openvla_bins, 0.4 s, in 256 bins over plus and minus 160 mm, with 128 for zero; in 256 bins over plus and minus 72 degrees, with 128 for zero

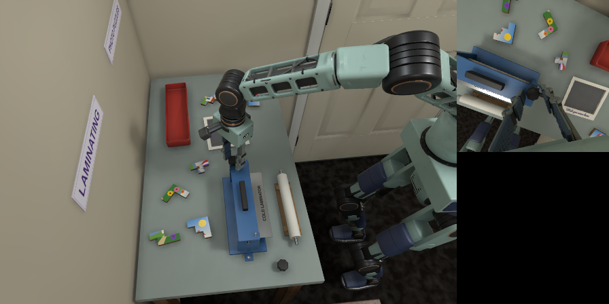R 15 20 953, 2 59 81, -68 -58 44, 41. Base. Camera 925, -2 -58 -82

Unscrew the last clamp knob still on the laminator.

128 128 128 129 176 196 75 128 128 128
